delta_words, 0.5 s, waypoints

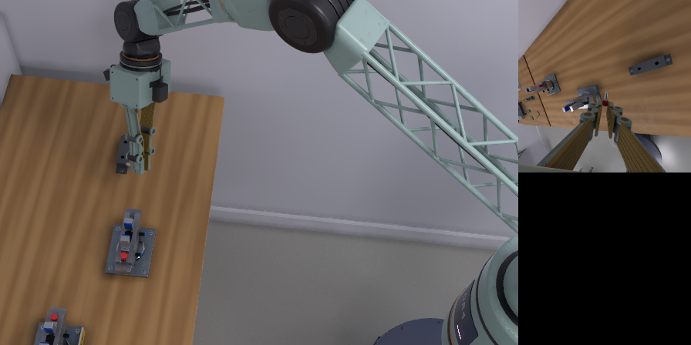R -177 1504 878, -3 86 -51, 49 46 74, 12. Base. Camera 1645, 6 87 50, 100 -6 0

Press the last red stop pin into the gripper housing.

R left 5 up 40 near 38 tipnear 24 cw 23 tipright 15 close 12 B500500500
